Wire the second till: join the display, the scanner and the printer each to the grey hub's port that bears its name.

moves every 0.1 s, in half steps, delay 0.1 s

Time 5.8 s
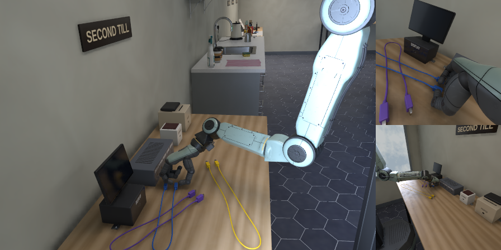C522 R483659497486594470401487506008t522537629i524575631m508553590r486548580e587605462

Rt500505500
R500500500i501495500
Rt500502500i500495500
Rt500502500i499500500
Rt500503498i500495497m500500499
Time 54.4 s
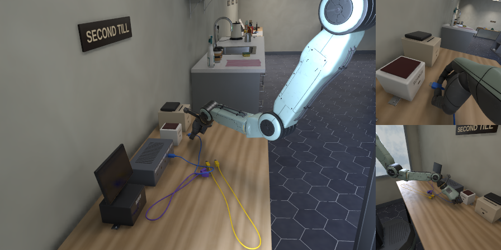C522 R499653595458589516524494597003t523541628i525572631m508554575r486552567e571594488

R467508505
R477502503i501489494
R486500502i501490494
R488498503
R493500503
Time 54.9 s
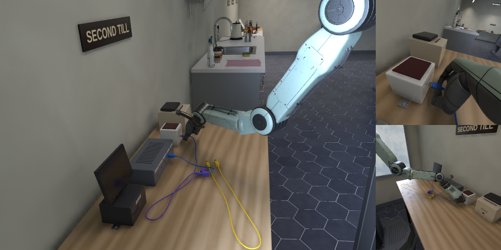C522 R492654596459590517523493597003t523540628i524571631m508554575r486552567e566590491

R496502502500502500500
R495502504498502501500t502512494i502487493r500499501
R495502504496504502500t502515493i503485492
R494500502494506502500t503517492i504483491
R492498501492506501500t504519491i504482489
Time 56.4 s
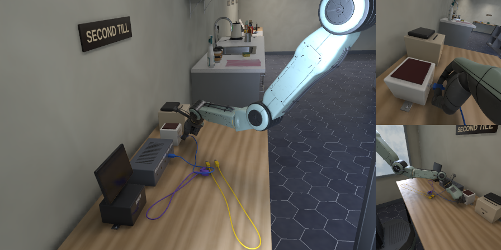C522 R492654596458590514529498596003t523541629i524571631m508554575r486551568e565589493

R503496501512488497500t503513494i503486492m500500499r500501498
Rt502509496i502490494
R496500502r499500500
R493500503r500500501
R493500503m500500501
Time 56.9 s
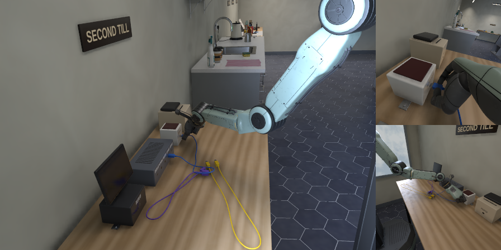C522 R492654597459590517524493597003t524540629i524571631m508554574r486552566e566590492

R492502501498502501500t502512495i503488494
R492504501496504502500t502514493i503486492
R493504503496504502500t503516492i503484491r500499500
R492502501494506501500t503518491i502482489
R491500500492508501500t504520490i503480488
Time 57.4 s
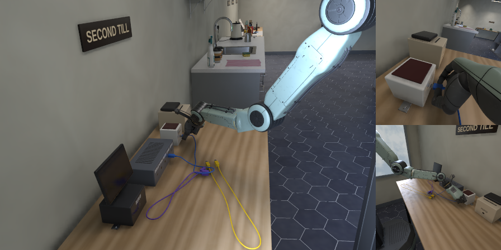C522 R491654598459590515527496596003t523541628i526571631m508554575r486552567e564588494

R489498500492508501500t504521490i503479487
R489498500493506503500i500479486
R493500499t503521489i502479487
Rt503520489i504480488
Rt503522488i505478487
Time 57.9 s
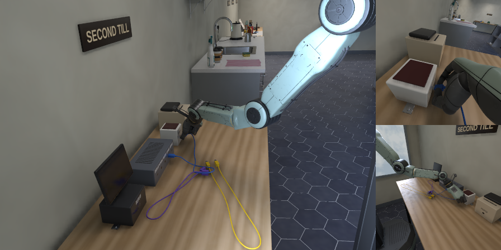C522 R490654597458590513531501595003t522541629i524572631m508554575r486552567e563587495

hold
hold
hold
Rt505525486i506475484
Rt505527484i506474482
R494500501500502500500i506473481
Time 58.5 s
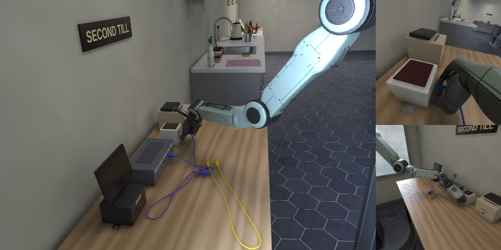C522 R490654597458590513531501595003t521541629i524572632m508554575r486552567e562586495

R489500500503502501500t505528483
R487500499503502503500
R486502502
R488500503503502501500t506525485i505475483
R490500502t507527483i506473481
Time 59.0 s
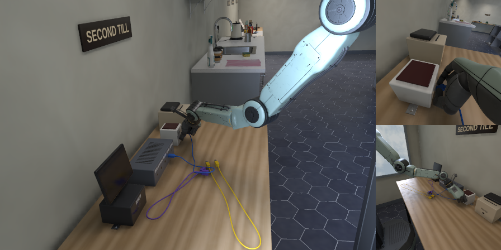C522 R488654598457589516534500594002t519542628i524572632m508554575r486552567e561585496

R493500499
Rt507528483
hold
hold
R496500500498500501500
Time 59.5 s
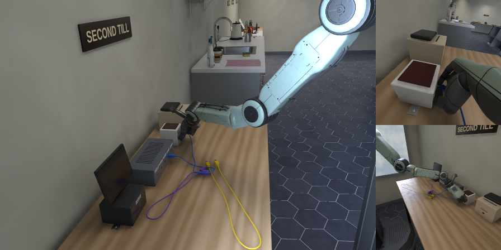C522 R487654598457589516534500594002t520542629i524572632m508554575r486552567e560585496

R494500501496502502500
hold
R493500499496500502500
R491500500496500502500
R491500500496500502500
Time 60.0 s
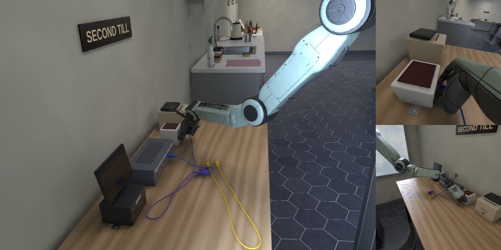C522 R487654598456589514535503594002t519542629i524572632m508554575r486552567e560585497

R491500500491502504500
R491500500488502503500
R491498500497500497500
R492498501506496493500
R492500501515494495500
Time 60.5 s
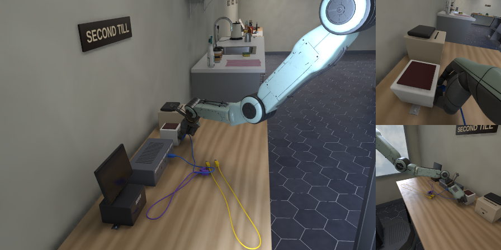C522 R487654597457590511536506593002t519542629i524572632m508554575r486552567e559583498

R492500501520494500500
R492500501509498505500
R492500501497502508500
R490498502493502503500
R490498502493500499500
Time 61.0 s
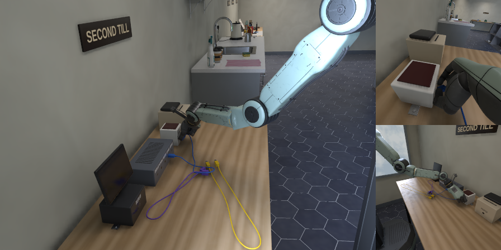C522 R487655597455588515535502594002t519542629i524572632m508554575r486552567e560585496

hold
R491498500
hold
hold
R490498502502498499500
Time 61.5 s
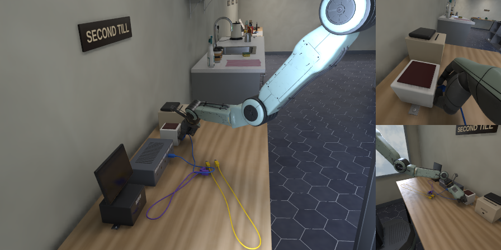C522 R487654597455588513535504593002t519542629i524572632m508554575r486552567e560585497

hold
R487498501504496498500
hold
R486498504504498498500
R486498504502498499500
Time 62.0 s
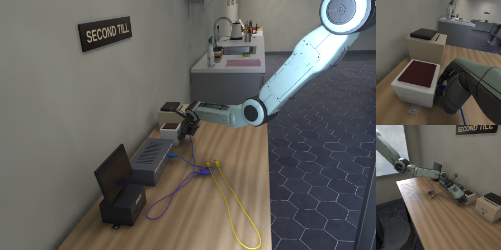C522 R487655598457589515534501594002t519542629i524572632m508554575r486552567e560585496

R486498502494500501500
R486498502488500503500
R486496502496498500500
R486496502508496494500
R486498504517494495500
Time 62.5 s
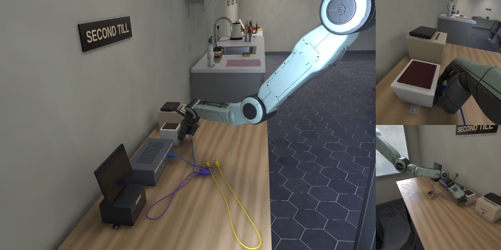C522 R487654597458590513534502594002t519542629i524572632m508554575r486552567e559584497

R486498504520494500500
R486498504509498505500
R486498502497500508500
R486498502493500503500
R486496504493500499500
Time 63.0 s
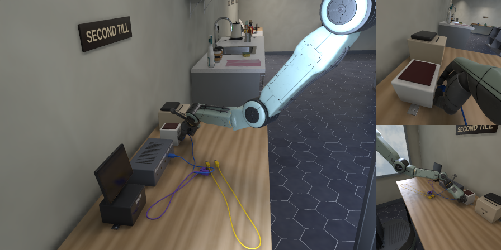C522 R487655598456588517534499594002t519542629i524572632m508554575r486552567e560585496

hold
hold
R486498502500498500500
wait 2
R504496498502496499500
R522494495503494501500
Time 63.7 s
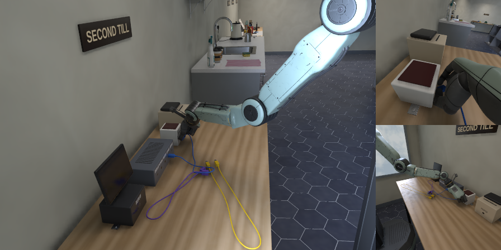C522 R487654597457589515534500594002t519542629i524572632m508554575r486552567e561586496

R540498491502494499500
R548498490503494501500t507527483i506473482
R548496490501494502500t506523486i505477485m500500499r500501499
R543498492501496502500t505519489i504480488m500501498r500501498
R529500496502496499500t504516492i503484491
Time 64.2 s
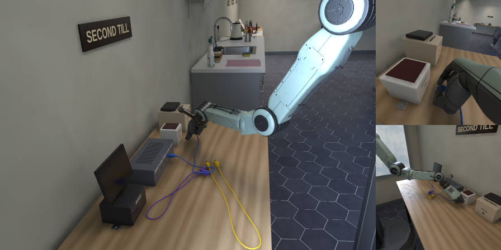C522 R498653595455588514528499596002t520541629i524571632m508554575r486552566e571594489

R516500497t503515493i502485492m501500500r499500500
Rm500499501r500500501
R502500499
hold
hold
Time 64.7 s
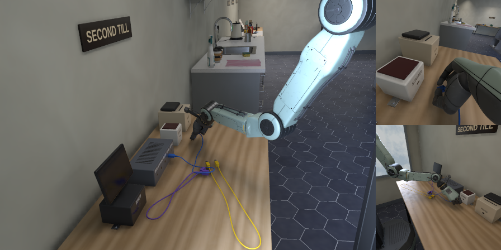C522 R501653595456588514527498596002t520541630i524571632m508554575r486552566e573595488

R507510497498500501500
R517518495
R519520494498500501500
R517518495
R517518495
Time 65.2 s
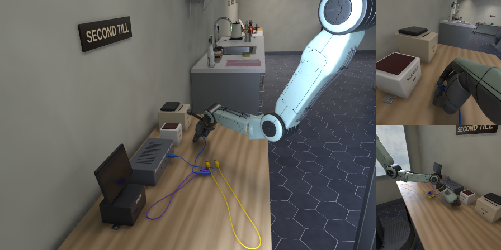C522 R505657593455588513527499596002t520541630i524571632m508554575r486552566e575596486

R514514496
R510512498
R510510498t502512494i502488494m500500501r500500501
Rt501504498i501496498r500500501
Rt499500500i500501500m500500499r500500499
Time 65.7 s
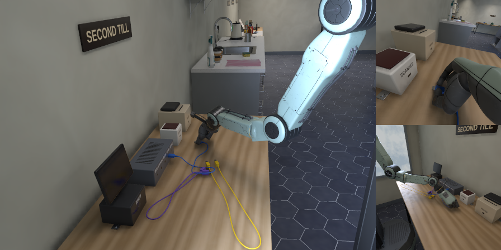C522 R508659593455588513527499596003t521541630i524571632m508554575r486552567e577597485

Rt500499500m500500499r500500499
Ri500501500
Rt500498500i500502500
Rt499496500i499504500
R500502500t500492499i499508499m500499505r500498504
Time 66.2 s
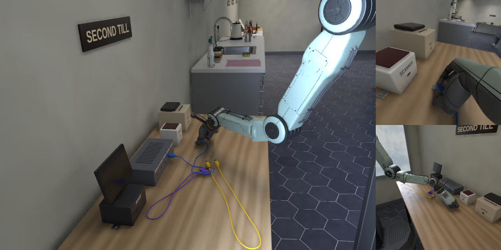C522 R508660593455588513527499596006t521539630i524574632m508554574r486552566e577597485

Rm500499507r500496507
Rt502497500i500504499m500501509r500497508
Rt501500500i500500499m500500507r500498508
R506498499t501501500m500500507r500500507
R512496497m500499505r500500505
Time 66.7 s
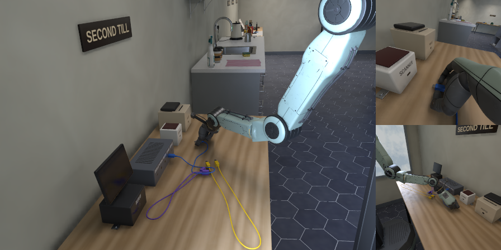C522 R508660593455588513527499596014t522534629i523579630m508553585r486548577e577597485

R514496496m500499504
R512496497
R506496499
R502498499
hold
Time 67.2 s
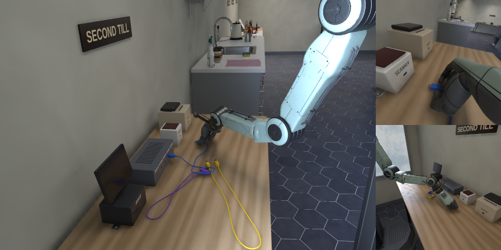C522 R511659592455588513527499596013t522534629i523579630m508552589r486549579e579598483

hold
hold
R497504503500496500500
R495510504500492500500
R497512503500494500500
R500510500
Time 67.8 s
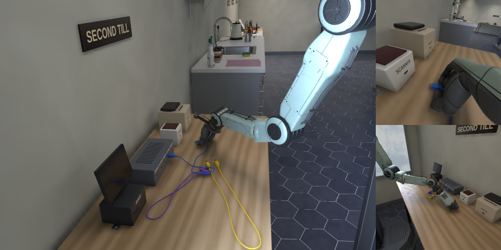C522 R510661593455588511523500597013t522534629i523579630m508552589r486549579e579597485

R500508496
R499506492
R499506492
Rt500498501
hold
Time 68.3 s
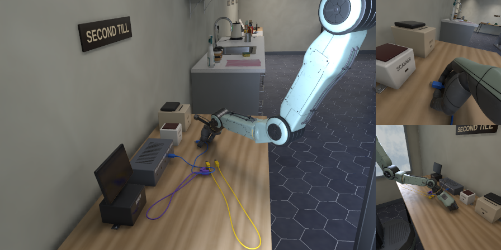C522 R510662592454588511523499597011t523535628i523579630m508552589r486549579e579598484

Rt499499501i500499500
Rt499503501i500495501
hold
Ri501495500
Rt500503500i501494500
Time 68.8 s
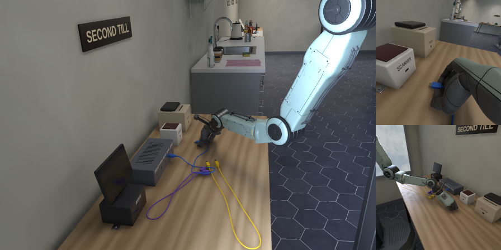C522 R510662591454588511523499597007t523537629i524574631m508552589r486549579e579598484

hold
Ri500495500
Rt500502498i501496497
Rt501513493i503486491m500500497r500500497
Rt502523487i505479485m500500496
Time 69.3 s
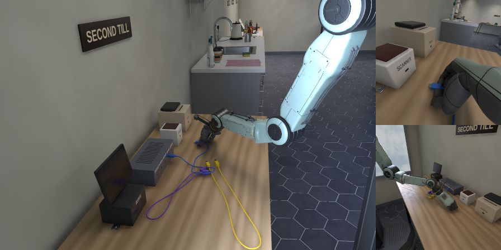C522 R510662591454588511523500597003t523539627i525570630m508552589r486549579e579598484

Rt502525486i504478485r500500496
R500504500t503526486i505476485m500500496r500500497
Rm500500496r500500497
Rm500500496r500500497
Rt503525486m500500496r500501497
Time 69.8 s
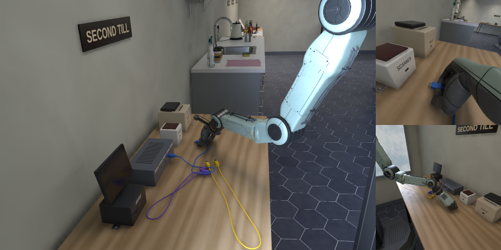C522 R510662592455588511523499597002t523540628i524569630m508552582r486549574e579598484

hold
R497492499t503523488i505478486m500500496r500501497
R494476501499504503500t502522489i504479487r500501497
R479468507502506504500t502519490i504481489m500501497r500501497
R465472511502506504500t501515492i503485491m500501497r500501497
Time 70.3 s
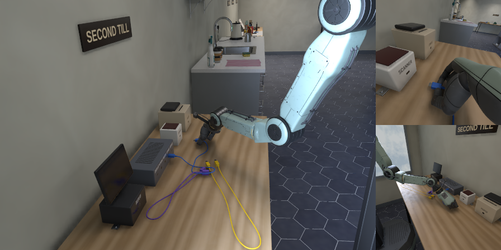C522 R508658592454588513526500597002t522540628i525570630m508553577r486550569e578598484

R459482511501508502500t501511495i501488494r500501497
R459492511501508502500t502513494i503487493m500501498r500501498
R469496509t501510496i502490495r500501499
R481498506501502502500t501509496i502491495m500501500
Rm500500501
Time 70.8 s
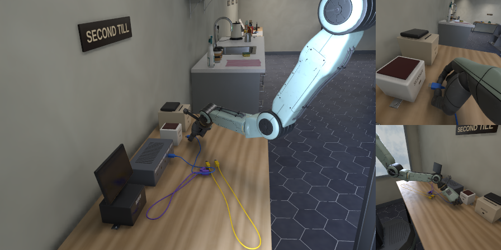C522 R498655595453587516531499595004t522539628i525570631m508554574r486552566e571594488

Rr500500501
hold
hold
R494500502499502503500
R490498502499504507500
R487498501500504511500
